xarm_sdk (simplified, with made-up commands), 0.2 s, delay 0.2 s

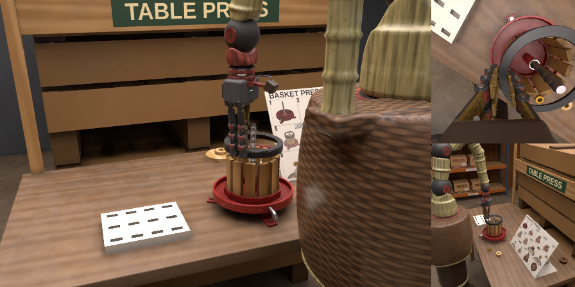R 381 160 192, 1 0 -100, 61 -80 0, 15. Base. Camera -479 544 526, 89 -33 -32, -35 -94 -2
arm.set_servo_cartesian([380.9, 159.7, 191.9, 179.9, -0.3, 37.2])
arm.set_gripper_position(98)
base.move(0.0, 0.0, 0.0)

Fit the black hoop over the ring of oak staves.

arm.set_servo_cartesian([382.6, 158.1, 187.0, 179.8, 0.9, 37.2])
arm.set_gripper_position(2)
base.move(0.2, 0.0, 0.0)
